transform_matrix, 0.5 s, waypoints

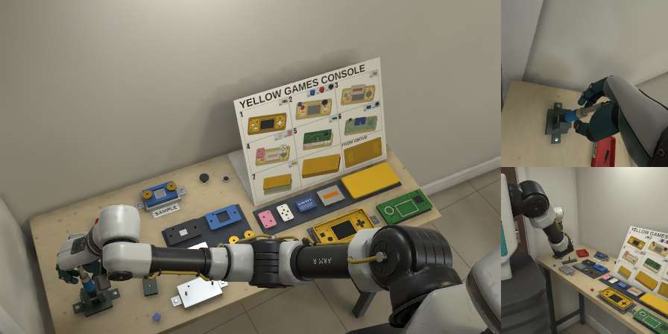R 561 -428 936, -1 0 -100, 97 -24 -1, 26, tips 15 27 124, 23 68 125, 6 68 125, -10 40 62, -22 40 56. Base. Camera 361 111 1993, -16 -57 -80, -97 22 4
matrix: 0.242 0.970 -0.008 0.561 0.970 -0.242 -0.004 -0.428 -0.006 -0.007 -1.000 0.936; gripper: 0.026; thumb: 0.015 0.027 0.124; index: 0.023 0.068 0.125; middle: 0.006 0.068 0.125; ring: -0.010 0.040 0.062; little: -0.022 0.040 0.056
base: 0.000 0.000 0.000

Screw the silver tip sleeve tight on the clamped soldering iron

matrix: -0.654 0.757 -0.005 0.562 0.757 0.654 0.002 -0.429 0.005 -0.002 -1.000 0.938; thumb: 0.015 0.027 0.123; middle: 0.007 0.068 0.126; ring: -0.010 0.040 0.066; little: -0.021 0.040 0.059
